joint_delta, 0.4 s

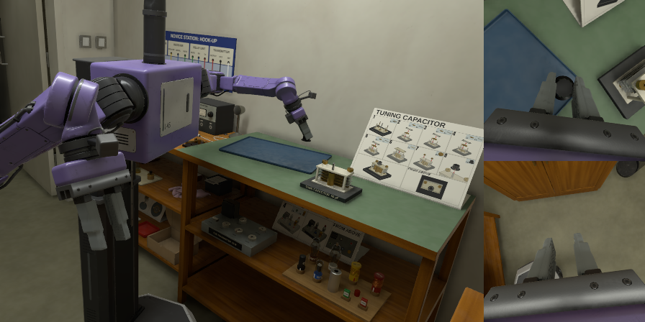R joints -49 47 -100 130 31 123 -30, 303 -551 200, 39 -14 -91, -33 -95 1, 31. L joints 109 106 72 123 40 82 21, 454 505 147, 50 22 -84, 40 -92 0, 27. Torso joints 753. Base. Camera 622 -971 511, -27 91 -32, 95 31 9

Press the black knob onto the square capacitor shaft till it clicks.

L514335470472542460549473 B500500500
